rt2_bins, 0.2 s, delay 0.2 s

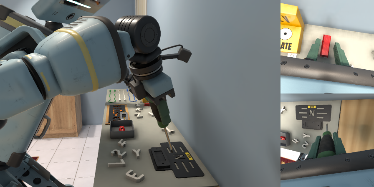R 403 -426 208, 34 27 -90, 18 -96 -21, 29. L 579 380 50, 69 -15 -71, -21 -98 1, 35. Base. Camera 235 -927 381, 22 95 -22, 97 -23 -1

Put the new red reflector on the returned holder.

0 128 128 128 128 128 128 255 131 128 120 128 128 128 173 128 128 128
